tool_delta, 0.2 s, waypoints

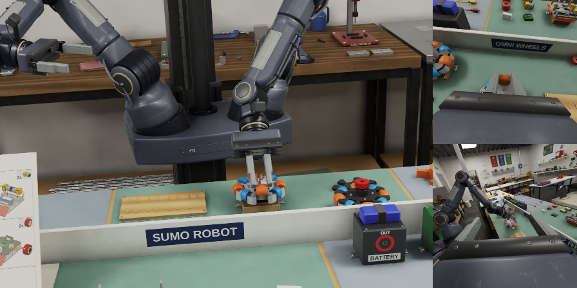R -350 378 1547, 96 7 -28, -29 10 -95, 110. L 65 638 1377, 5 64 -76, -100 0 -6, 25. Base. Camera 717, -2 37 93, 100 5 0

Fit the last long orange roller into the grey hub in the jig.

R500500500500500500500 L499500504500500500496 B500500500
